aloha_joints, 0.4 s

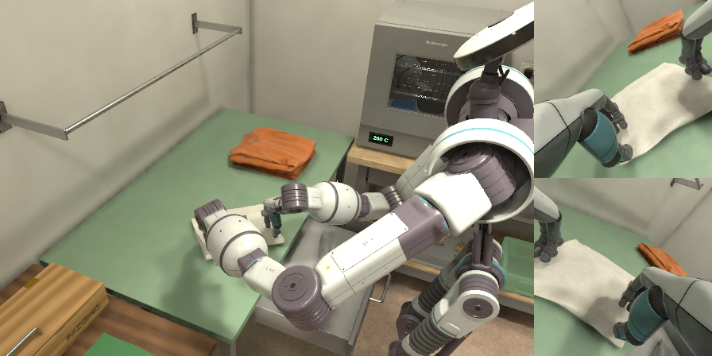R joints 32 2 -45 101 -24 -112 79, 596 38 856, 2 -1 -100, 69 -72 2, 33, tips 21 31 153, 30 84 154, 6 85 154. L joints 61 44 -64 84 72 -47 -16, 751 193 852, 1 -2 -100, -69 73 -2, 33, tips 21 -31 153, 30 -85 154, 6 -85 155. Torso joints 550. Base. Camera 107 1175 1938, 34 -75 -57, -91 -42 1
[1.059, 0.767, -1.111, 1.470, 1.265, -0.814, -0.274, 0.28, 0.021, -0.031, 0.153, 0.030, -0.085, 0.154, 0.006, -0.085, 0.155, 0.565, 0.032, -0.781, 1.760, -0.421, -1.952, 1.381, 0.28, 0.021, 0.031, 0.153, 0.030, 0.084, 0.154, 0.006, 0.085, 0.154, 0.550, 0.000, 0.000, 0.000]

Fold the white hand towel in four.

[1.037, 0.751, -1.112, 1.437, 1.260, -0.786, -0.297, 0.28, 0.021, -0.031, 0.153, 0.030, -0.085, 0.154, 0.006, -0.085, 0.155, 0.545, 0.034, -0.781, 1.728, -0.426, -1.906, 1.399, 0.28, 0.021, 0.031, 0.153, 0.029, 0.084, 0.154, 0.006, 0.085, 0.154, 0.550, 0.000, 0.000, 0.000]
